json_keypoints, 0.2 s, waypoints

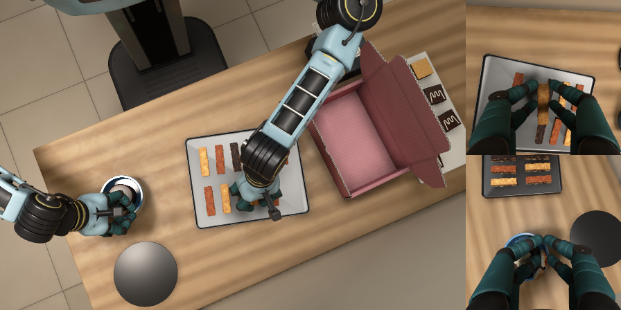R 486 -195 87, 12 42 -90, 96 -28 0, 0, tips 19 -8 130, 19 8 130, -19 13 132, -19 -11 132. L 558 80 76, 26 -14 -96, -3 -99 13, 15, tips 19 16 131, 19 -15 131, -19 -17 132, -19 17 131. Base. Camera 572 14 1060, -12 6 -99, 36 93 1
{"right": {"points": [471.5, -246.1, 194.2, 476.8, -192.4, 86.5, 496.0, -198.0, 86.5], "thumb": [18.6, -8.0, 130.4], "index": [18.6, 7.9, 130.1], "middle": [-18.6, 12.5, 131.7], "ring": [-18.6, -10.7, 131.7]}, "left": {"points": [526.7, 95.9, 190.8, 557.6, 62.3, 78.5, 558.7, 96.8, 73.8], "thumb": [18.6, 15.6, 131.1], "index": [18.6, -15.4, 130.8], "middle": [-18.6, -16.9, 131.6], "ring": [-18.6, 16.8, 131.5]}, "base": [0.0, 0.0, 0.000]}

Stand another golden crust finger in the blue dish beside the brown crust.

{"right": {"points": [471.5, -246.0, 194.3, 469.0, -190.1, 86.6, 503.8, -200.3, 86.6], "thumb": [18.6, -16.7, 131.2], "index": [18.6, 16.1, 131.3], "middle": [-18.6, 16.4, 130.8], "ring": [-18.6, -15.8, 130.8]}, "left": {"points": [526.5, 94.4, 201.5, 550.9, 51.3, 90.8, 545.5, 85.2, 82.1], "thumb": [18.6, 16.1, 131.6], "index": [18.6, -16.1, 130.9], "middle": [-18.6, -16.1, 131.4], "ring": [-18.6, 14.9, 131.4]}, "base": [-0.1, 0.1, 0.000]}
